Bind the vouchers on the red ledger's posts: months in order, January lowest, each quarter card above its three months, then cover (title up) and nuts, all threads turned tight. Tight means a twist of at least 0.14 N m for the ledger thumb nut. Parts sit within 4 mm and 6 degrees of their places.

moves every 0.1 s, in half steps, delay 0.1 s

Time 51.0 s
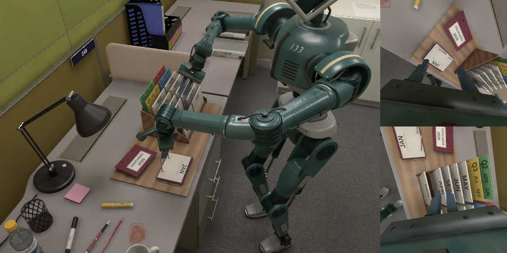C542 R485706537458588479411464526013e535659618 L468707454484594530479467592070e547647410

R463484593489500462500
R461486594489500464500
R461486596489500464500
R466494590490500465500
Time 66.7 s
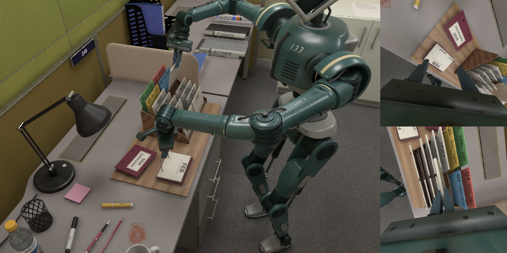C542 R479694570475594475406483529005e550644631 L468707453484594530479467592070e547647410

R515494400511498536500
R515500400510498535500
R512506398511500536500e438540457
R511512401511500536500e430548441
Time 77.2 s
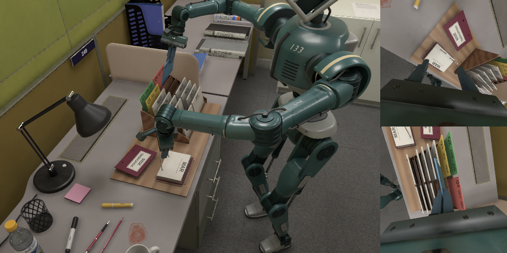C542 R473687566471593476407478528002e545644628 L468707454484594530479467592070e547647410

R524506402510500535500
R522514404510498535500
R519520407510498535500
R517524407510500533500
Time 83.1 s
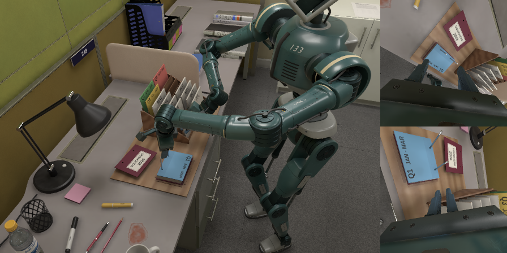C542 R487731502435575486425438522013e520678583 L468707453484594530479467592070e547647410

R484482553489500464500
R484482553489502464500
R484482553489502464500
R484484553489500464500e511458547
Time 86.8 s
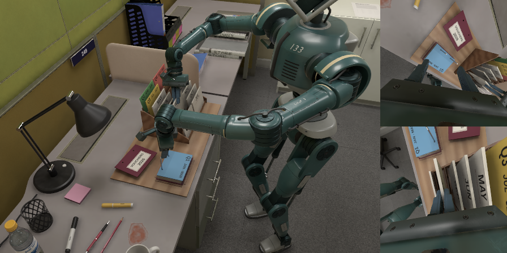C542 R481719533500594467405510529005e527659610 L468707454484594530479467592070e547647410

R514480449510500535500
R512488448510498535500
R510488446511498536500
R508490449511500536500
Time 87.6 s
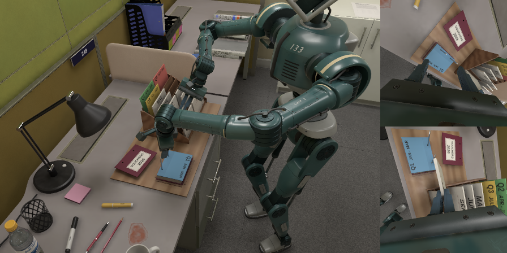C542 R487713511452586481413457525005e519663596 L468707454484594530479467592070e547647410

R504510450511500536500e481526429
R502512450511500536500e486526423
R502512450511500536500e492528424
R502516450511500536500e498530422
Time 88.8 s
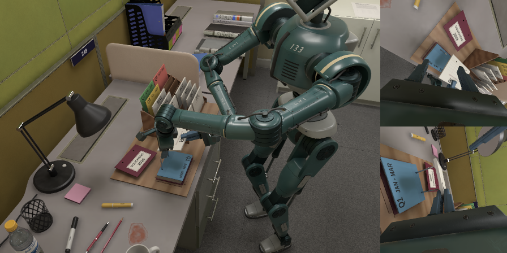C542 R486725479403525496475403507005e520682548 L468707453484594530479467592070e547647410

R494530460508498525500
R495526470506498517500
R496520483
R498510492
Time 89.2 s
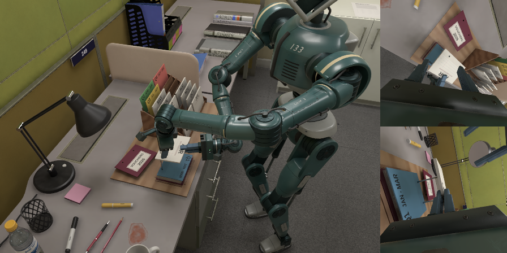C542 R485731470400505496494400501005e529687535 L468707453484594530479467592070e547647410

R500504498500500500500
hold
hold
R500504500
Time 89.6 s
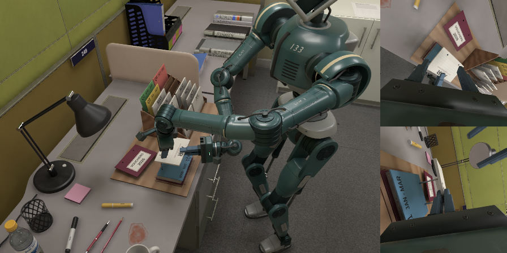C542 R485732470400505496495400501005e530688534 L468707454484594530479467592070e547647410

R500508500500500498500
R502512500
R500514500499500496500
R500520500499500496500e503502495
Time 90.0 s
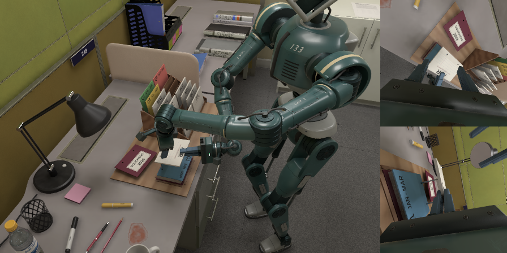C542 R485734469400506496494400501005e531689533 L468707453484594530479467592070e547647410

R500526500499500494500
R500536500498500492500
R500546500498500490500
R500550500498500490500
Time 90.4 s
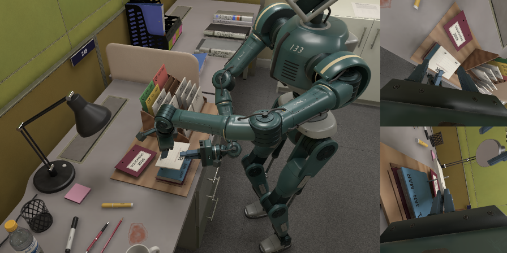C542 R485740470401510496490401502005e532690532 L468707453484594530479467592070e547647410

R498546500498500492500
R500532500499500494500
R500520500499500496510
R500510500500500498508
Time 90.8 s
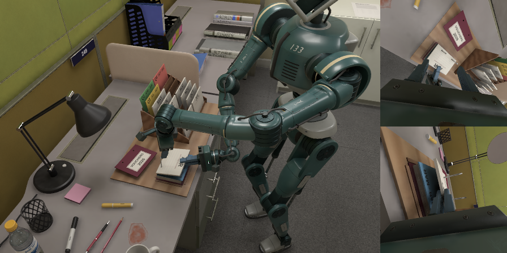C542 R485749470401516496484401503005e537693531 L468707453484594530479467592070e547647410

hold
hold
hold
hold
R514500499
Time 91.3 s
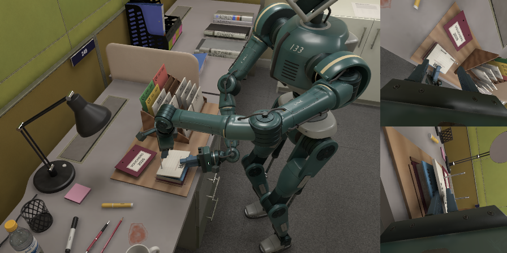C542 R485750469401517496483401504013e538694530 L468707453484594530479467592070e547647410

R531496499
R542484504500500498500
R543472516497500495500e471490532
R525462535495500487500e449478553
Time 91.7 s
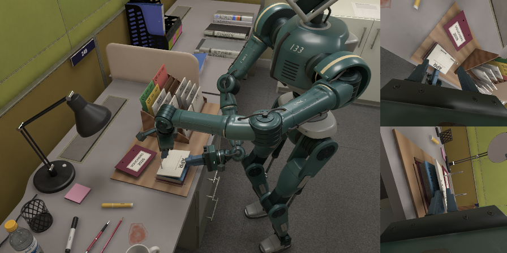C542 R491748470402518496482402504013e537694532 L468707453484594530479467592070e547647410

R500456551494500477500e438468575
R477456559491500469500e435460588
R465460560490500467500
R463462558490500465500
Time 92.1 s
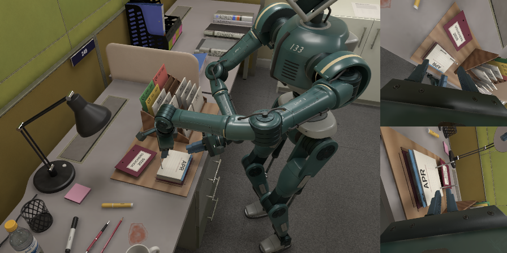C542 R491739481407535494464407509013e525688547 L468707454484594530479467592070e547647410

R465462558489502464500
R465464558489502464500
R465466558490500465500e478448590
R467468557490500465500e486444586
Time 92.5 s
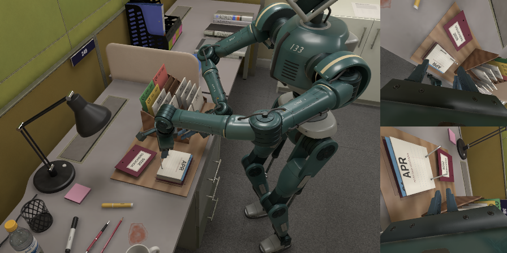C542 R483731494420559491441421516013e517678567 L468707454484594530479467592070e547647410

R467470557489500464500e494446584
R467470557489502464500e501450580
R469472559490502465500e507454572
R469472559490500465500e510450566
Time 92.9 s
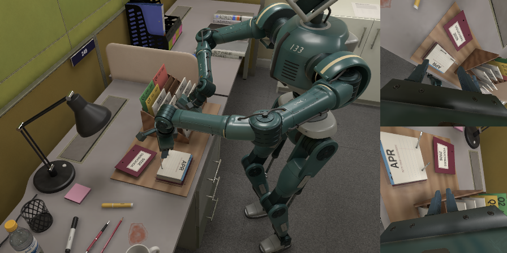C542 R476725506438577486422441522013e515667585 L468707454484594530479467592070e547647410

R470474557489500464500e512454559
R469472557489500464500
R471474558489500464500
R469476559489502464500
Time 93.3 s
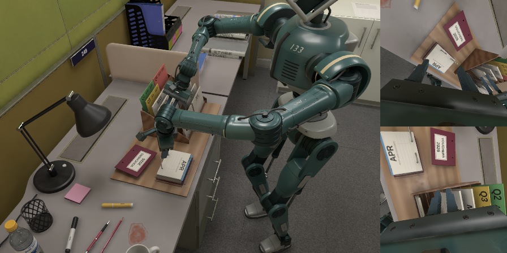C542 R470719519460589479410465526013e518657598 L468707453484594530479467592070e547647410

R470478557489502464500
R470476557489500464500
R472476556489500464500
R474480556490500465500
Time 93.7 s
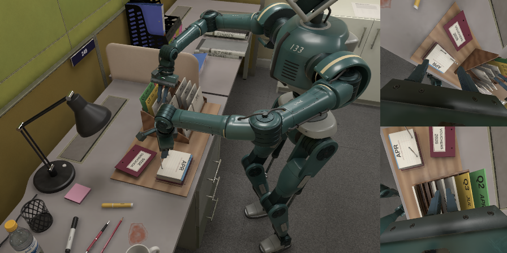C542 R463714531484595472404493529013e520653603 L468707453484594530479467592070e547647410

R475486551491500469500
R482496537493500479500
R491504523497500486500
R497506513
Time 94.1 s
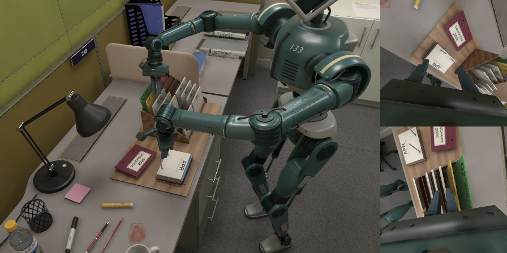C542 R458711541503594465405513529013e519653602 L468707454484594530479467592070e547647410

hold
hold
hold
R502514500
R506528499
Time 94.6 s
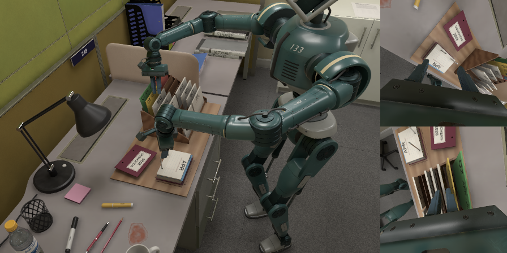C542 R458712542504594466405515529013e519653601 L468707453484594530479467592070e547647410

R510538498500498498500
R509538496499498496500
R507532496497500495500
R505524497497500495500
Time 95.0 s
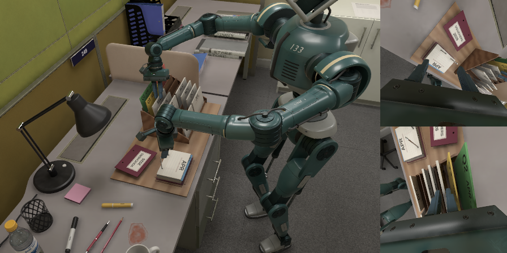C542 R460719541506594465405516528013e519656600 L468707454484594530479467592070e547647410

R504512499499500496500
R502504500
Re498492500
R500500502500500500487
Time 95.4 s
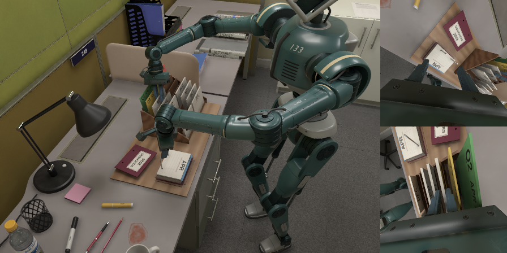C542 R461722541509593464406519528013e519658599 L468707454484594530479467592070e547647410

hold
hold
hold
hold
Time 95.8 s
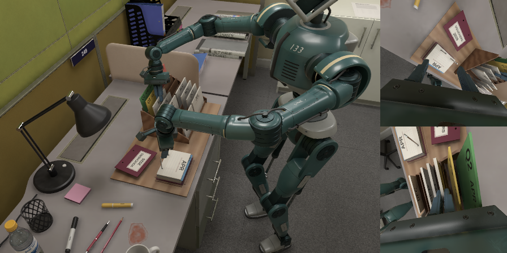C542 R461722541509593464406519528006e519657600 L468707454484594530479467592070e547647410

hold
R496484501
R492464502500500502500
R492436502501500506500
R494416499505500513500
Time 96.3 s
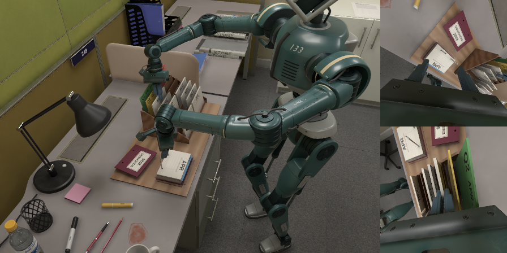C542 R460718541508593464406519528005e518655600 L468707454484594530479467592070e547647410

R502410491508500523500
R510422483509500531500
R517442469508500535500
R522460456510500535500e508474515
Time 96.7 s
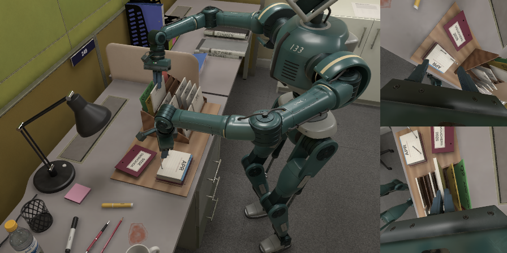C542 R460701540493595469404502529005e521648606 L468707453484594530479467592070e547647410

R528478446510500535500e501482504
R529486440510500535500
R531496439510500535500
R528498438510498535500
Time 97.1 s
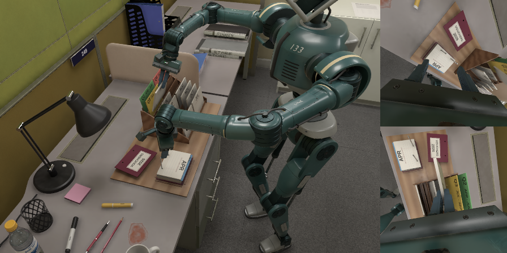C542 R466695529468592477407475528005e521645606 L468707453484594530479467592070e547647410

R527504440510498535500
R527510440511500536500
R526516438511500536500
R524520439511500536500
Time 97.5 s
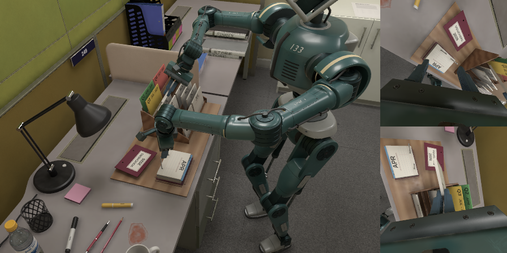C542 R472696516445582484417449524005e516647599 L468707454484594530479467592070e547647410

R522528439511500536500
R522532439511500536500
R521536441511500536500e483534412
R519540442511500536500
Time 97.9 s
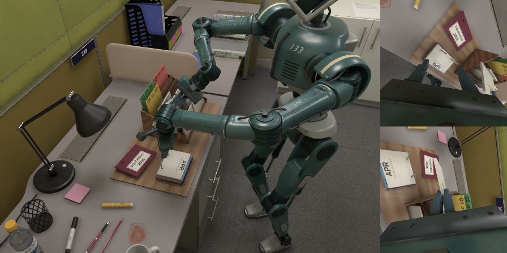C542 R477702503425565490434427519005e511655582 L468707454484594530479467592070e547647410

R519544442511500536500
R519548442511498536500
R517550442511498536500
R515554443511500536500
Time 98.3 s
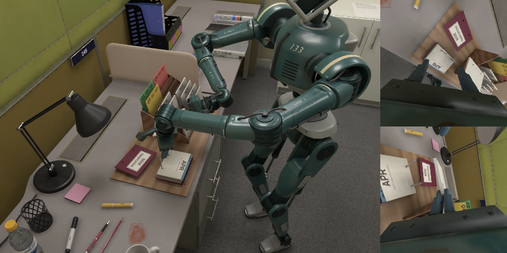C542 R481711490410543494456411512005e510664562 L468707453484594530479467592070e547647410

R513556443510500535500
R513558443510498533500
R512558448509498531500e553550413
R509552453509500527500
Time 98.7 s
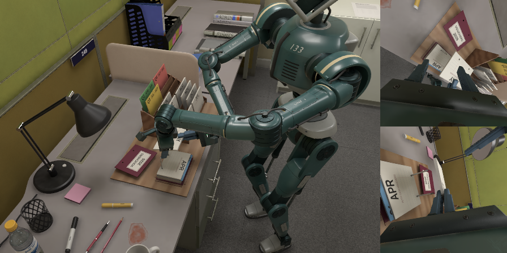C542 R484723478402518496482402505005e518677543 L468707453484594530479467592070e547647410

R504538464506500515500
R500526482503500505500
R497514495e514516497
hold
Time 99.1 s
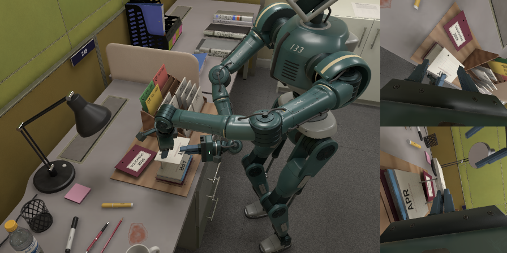C542 R485732470400505496495400500005e528684531 L468707453484594530479467592070e547647410

R499500502500500500500
R500498500
R500500500
R500504500
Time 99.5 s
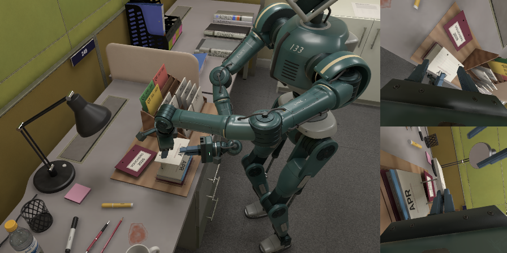C542 R485732470400505496495400500005e528685531 L468707454484594530479467592070e547647410

R500506502500500498500
R502510501499500496500
R500516502499500496500
R500526500499500494500
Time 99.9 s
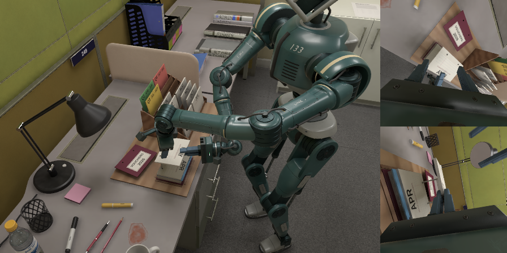C542 R485734470400506496494400501005e529685532 L468707453484594530479467592070e547647410

R500538500498500492500
R500550500498500490500
R498554500497500488500
R500546500496500491500
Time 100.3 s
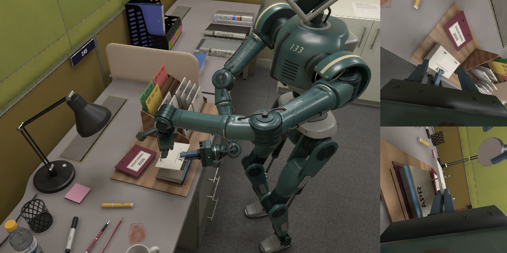C542 R485741470401512496488401502005e532689531 L468707453484594530479467592070e547647410

R500532500496500493510
R500516500499498496508
hold
hold
